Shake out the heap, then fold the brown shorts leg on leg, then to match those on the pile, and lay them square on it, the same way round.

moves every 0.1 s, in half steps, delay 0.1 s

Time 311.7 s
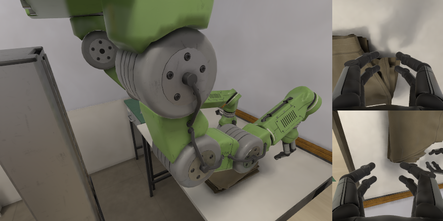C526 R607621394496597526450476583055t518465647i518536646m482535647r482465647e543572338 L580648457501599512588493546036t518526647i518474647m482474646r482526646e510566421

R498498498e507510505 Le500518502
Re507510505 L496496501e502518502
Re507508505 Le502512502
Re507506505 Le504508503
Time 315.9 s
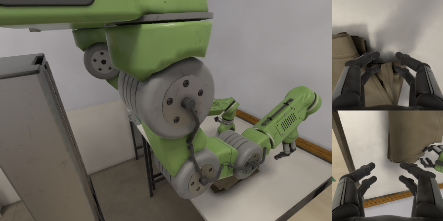C526 R607621394496597526450476583055t518465647i518536646m482535647r482465647e544577339 L579659456501599512588494546034t518525647i518475647m482475646r482525646e509575421

L498504496t500495500i500505500m500504501r500495500
Lt500495500i500505500m500504500
Lt500495500i500505500m500504500r500495500
Lt500495500i500505500m500499500r500495500
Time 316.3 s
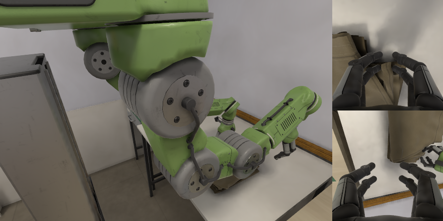C526 R607621394496597526450476583055t518465647i518536646m482535647r482465647e544577339 L579659455501599512589493546019t518517647i518482647m482477646r482518646e509576420

Lt500495500i500505500r500495500
Lt500495500i500505500r500495500
Lt500495500i500505500m500499501r500495500
Lt500495500i500505500m500499501r500495500
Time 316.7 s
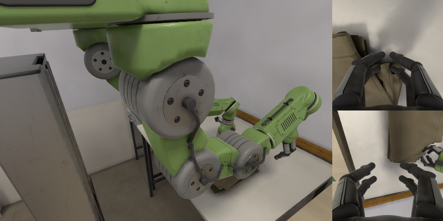C526 R607621394496597526450476583055t518465647i518536646m482535647r482465647e544577339 L579659455501599512589493546007t518510647i518488647m482476646r482513647e509576420

Lt500495500i500505500r500495500
Lt500495500i500505500m500499501r500495500
Lt500495500i500505500r500495500
Lt500494500i500506500r500494500
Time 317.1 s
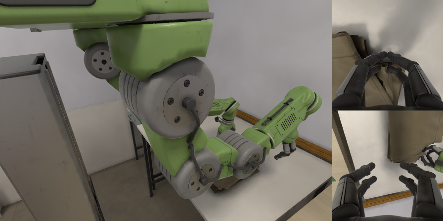C526 R607621394496597526450476583055t518465647i518536646m482535647r482465647e544577339 L579659455501599512588493546000t518505647i518492647m482476646r482508647e509576420

Lt500495499i500508499r500494500
Lt500496498i500505498m500500501r500498499
Lt500489494i500516492m500511498r500489494
Lt500480489i500528483m500524492r500478486
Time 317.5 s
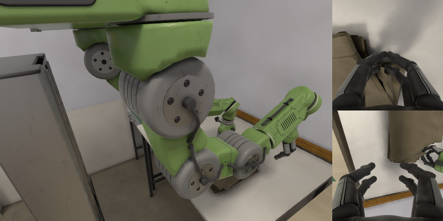C526 R607621394496597526450476583055t518465647i518536646m482535647r482465647e544577339 L579659455501599512588493546000t518504648i518492649m482476646r482502646e509576420

Lt500472482i500539473m500535484r500469478
Lt500471481i500541471m500533483r500471478
hold
hold
L498498498r500472479
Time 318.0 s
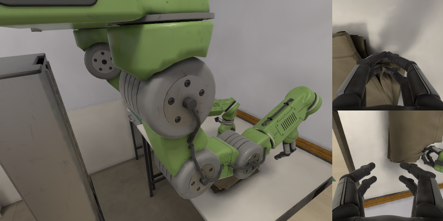C526 R607621394496597526450476583055t518465647i518536646m482535647r482465647e544577339 L579659455501599512588493546000t518502647i518493648m482481645r482497643e509576420

L498494498502500498500
L500492500503500496500
L502490502503498496500
L504490501503500496500
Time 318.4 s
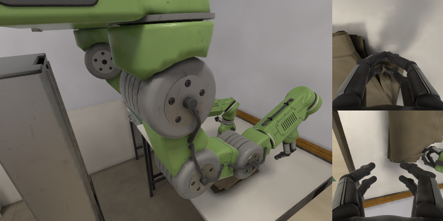C526 R607621394496597526450476583055t518465647i518536646m482535647r482465647e544577339 L580658456503599513588491546000t518502647i518493648m482482644r482497643e508577420

L508490503503500494500
L508494503503500494500
L511496505503500494500
L511496505501502494500
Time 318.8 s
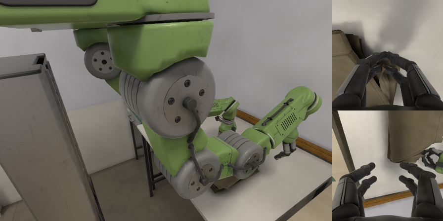C526 R607621394496597526450476583055t518465647i518536646m482535647r482465647e544577339 L582657456507598516587486546000t518502647i518493648m482482645r482497643e507578419

L510496503501502492500
L510496503503500492500
L508498503
L506498503501500496500
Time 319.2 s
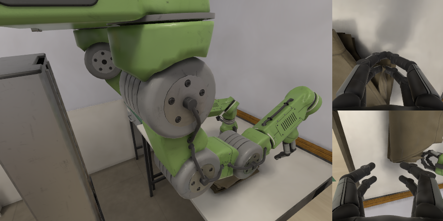C526 R607621394496597526450476583055t518465647i518536646m482535647r482465647e544577339 L585657457512598517587481546000t518502647i518493648m482482645r482496643e506579419

L504498501
hold
L500498500
hold
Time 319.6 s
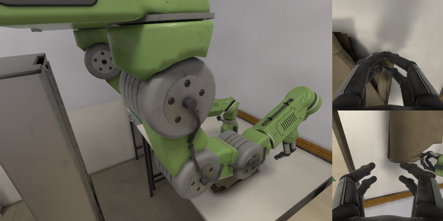C526 R607621394496597526450476583055t518465647i518536646m482535647r482465647e544577339 L586657458514597518587480545000t518502647i518493648m482482645r482496643e507578419

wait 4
L496496501
hold
hold
hold
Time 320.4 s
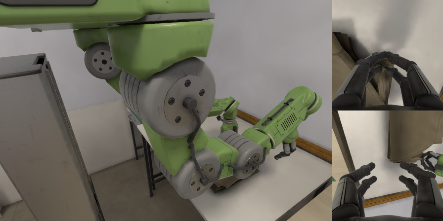C526 R607621394496597526450476583055t518465647i518536646m482535647r482465647e544577339 L586656458514597518587480545000t518502647i518493648m482482645r482496643e507578419

L498498498502500498500t500476485i500536475m500530486r500476483
L498496498t500493493i500517488m500517494r500495494
L498496498502500498500t500513499i500493497m500502500r500518502
L498496498t500515499i500484499m500495501r500526503
L498496498500502498500t500517501m500492502r500526504
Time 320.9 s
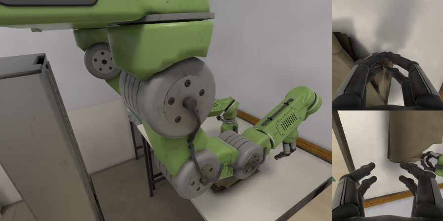C526 R607621394496597526450476583055t518465647i518536646m482535647r482465647e544577339 L586656458515597519586478545000t518506645i518493645m482484645r482501643e506579419

L498496498499502496500r500514502
L498498498501500496500m500498501r500504501
hold
L500496498502500498500
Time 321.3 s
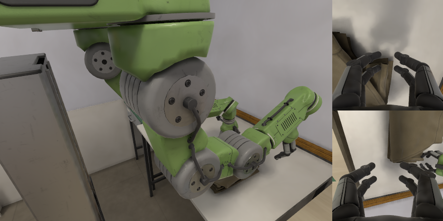C526 R607621394496597526450476583055t518465647i518536646m482535647r482465647e544577339 L587656458517597519586476545029t518523646i518478646m482477647r482524647e505581418

L500496500501500496500
L502496502501500496500
L506498503501500496500
L510498503503500496500
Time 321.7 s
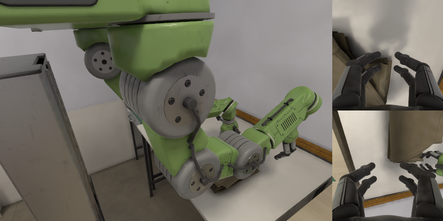C526 R607621394496597526450476583055t518465647i518536646m482535647r482465647e544577339 L587655458519596520586473544030t518523646i518477646m482477647r482523647e504581418

L511496505
L511496507501502496500
L511496507501502496500
L511496505503500496500
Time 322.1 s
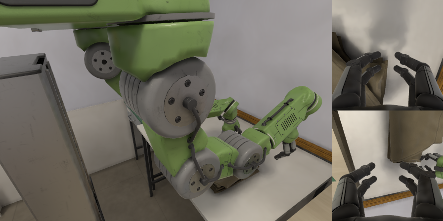C526 R607621394496597526450476583055t518465647i518536646m482535647r482465647e544577339 L590655459522595521585471543030t518523646i518477646m482477647r482523647e505580418

L511496505503500496500
L508494503501500496500
L506490503499500496500
L505484505499500496500
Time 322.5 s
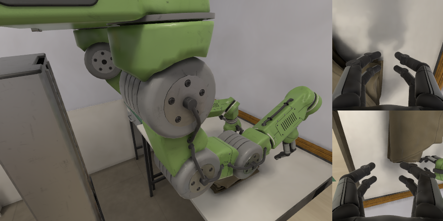C526 R607621394496597526450476583055t518465647i518536646m482535647r482465647e544577339 L593654460525594523584467543030t518523646i518477646m482477647r482523647e507579419

L503478506499500496500
L499474504
L494472503500500498500
L493468505
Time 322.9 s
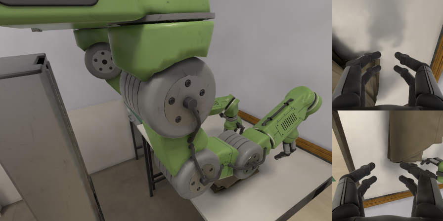C526 R607621394496597526450476583055t518465647i518536646m482535647r482465647e544577339 L594651461527594522584466543030t518523646i518477646m482477647r482523647e506579419

L488472504
L484468502
L480466501
L478466501
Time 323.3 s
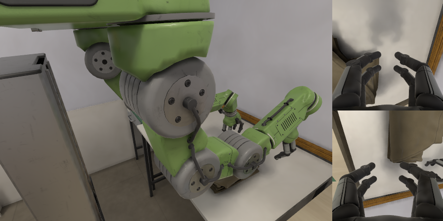C526 R607621394496597526450476583055t518465647i518536646m482535647r482465647e544577339 L593644462528593522583465543030t518523646i518477646m482477647r482523647e503580419

L476466501
L474464499
L476466499
L484480500
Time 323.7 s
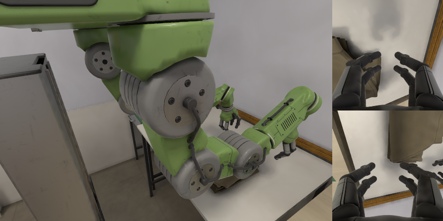C526 R607621394496597526450476583055t518465647i518536646m482535647r482465647e544577339 L588636463528593523583465543030t518523646i518477646m482477647r482523647e499583418

hold
L498498498
hold
Rt500497500i500503500m500503500r500497500 L496498499t500503500i500497500m500497500r500503500
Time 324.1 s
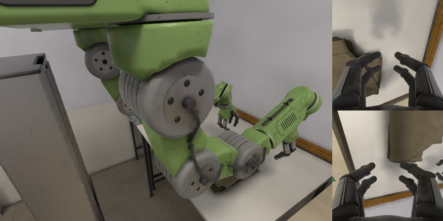C526 R607621394496597526450476583055t518465647i518536646m482535647r482465647e544577339 L586634463528593522583465543030t518523646i518477646m482477647r482523647e498583418

R491496495t500491500i500508500m500508500r500492500 L488494500t500509500i500491500m500492500r500508500
R487492492500500498500t500486500i500513500m500513500r500487500 L480488501498500500500t500513500i500486500m500486500r500513500
R482492488t500484500i500517500m500517500r500484500 L472484502t500516500i500483500m500483500r500517500
R480492488502500498500t500483500i500518500m500518500r500482500 L468482504498500500500t500517500i500482500m500482500r500518500
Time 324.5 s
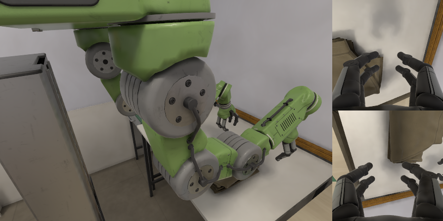C526 R606621393497597526450476583070t518456647i518543647m482543647r482457647e543578338 L584633463528594522583465543046t518531647i518470647m482470647r482530647e496584418

R480492486499500496500t500485500i500518500m500518500r500482500 L464482505496502501500t500517500i500482500m500482500r500518500
R478490485499500496500t500482500i500518500m500518500r500482500 L462480503t500517500i500482500m500482500r500518500
R476490483t500487500i500514500m500514500r500486500 L458478503496500501500t500519500i500482500m500482500r500518500
R473490481499502496500 L454478502496500501500t500517500i500482500m500482499r500518499
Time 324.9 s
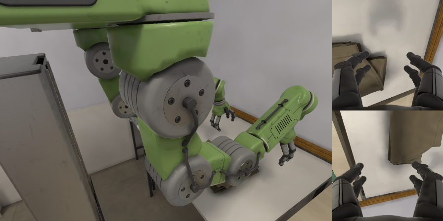C526 R602619391500597526450477583116t518434647i518566647m482566647r482434647e538580335 L577629463528594520584466543090t518553647i518447647m482447647r482552647e491585417

R471490480499502496500t500497500 L450478502496500501500t500514500i500484500m500485499r500516499
R469490480499500496500 L446480503496500502500t500507500r500510499
R469490480501500496500 L444480503494500503500t500504500
R467492480501500496500 L444482503494502501500t500501500m500499500
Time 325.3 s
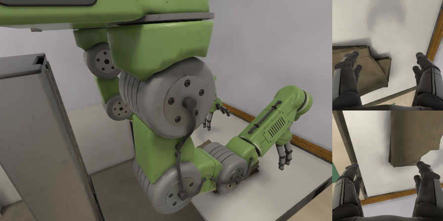C526 R596617386503597526450479584126t518426647i518574647m482574647r482426647e532582332 L566624464528595517584467544126t518573647i518426647m482427646r482574646e484587417

R467492478499500496500 L442484502496502502500i500501500
R467492478499500496500 L440486502496500502500
R467492478 L438486502496500502500
R467492478500500498500 L438488502496500502500
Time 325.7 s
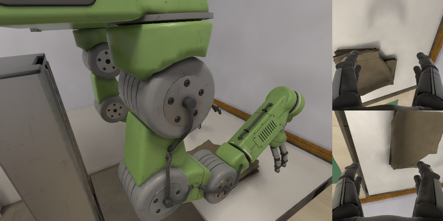C526 R590615383506596527449480584126t518426647i518574647m482574647r482426647e524584327 L555621464527595514584469544126t518574647i518426647m482426646r482574646e476589415

R467494478499502496500 L440488502496500502500
R467496478499502496500 L440488502
R467494480499500496500 L441490500496500502500
R467494480 L443492499
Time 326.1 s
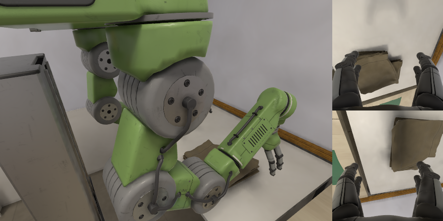C526 R582614377510596527450482584126t518426647i518574647m482574647r482426647e517586323 L540618465527596512585471545126t518574647i518426647m482426646r482574646e469589413

R469496482502500498500 L445492499498500502500
R472496484502500498500 L449494499498500502500
R474496483500500498500 L454494500496500502500
R476496485500500498500 L456496500
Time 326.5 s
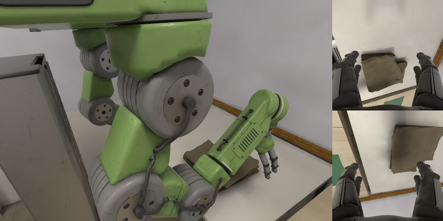C526 R576613373512595527449482584126t518426647i518574647m482574647r482426647e510587318 L528617465526596510585472545126t518574647i518426647m482426646r482574646e462589410

R478498487500500498500 L460498499
R480498488500500498500 L464498499
R483498490500500498500 L469498498498500500500
R485500492 L475498497
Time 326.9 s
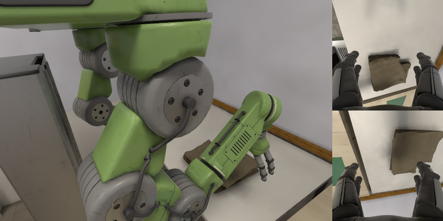C526 R572612371514595527449483584126t518426647i518574647m482574647r482426647e505587315 L520616465526596509585473546126t518574647i518426647m482426646r482574646e458589407

R491500493 L486500498
hold
hold
hold
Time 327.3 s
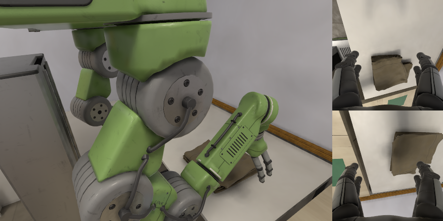C526 R569612369514595527449484584126t518426647i518574647m482574647r482426647e503587314 L516616464526596508585474546126t518574647i518426647m482426646r482574646e457589406

L498498498
hold
hold
hold
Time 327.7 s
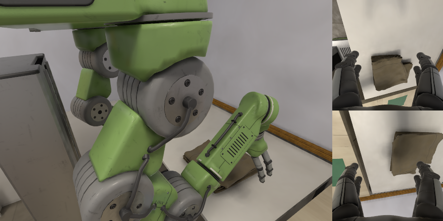C526 R569612370514595527449484584126t518426647i518574647m482574647r482426647e503587314 L516616464526596508585474546126t518574647i518426647m482426646r482574646e457589406

hold
hold
hold
hold
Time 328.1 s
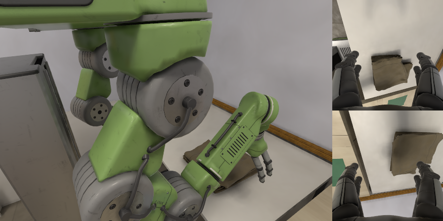C526 R569612370514595527449484584126t518426647i518574647m482574647r482426647e503587314 L516616464526596508585474546126t518574647i518426647m482426646r482574646e457589406

hold
hold
hold
hold
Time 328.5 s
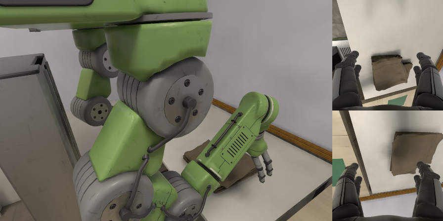C526 R569612370514595527449484584126t518426647i518574647m482574647r482426647e503587314 L516616464526596508585474546126t518574647i518426647m482426646r482574646e457589406

done
